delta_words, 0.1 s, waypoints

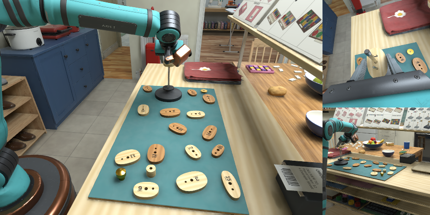R 39 270 860, 7 73 68, 99 0 -10, 55. Camera 461, 0 52 86, 100 0 0

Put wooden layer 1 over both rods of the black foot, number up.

R down 60 tipnear 1 cw 1 close 10
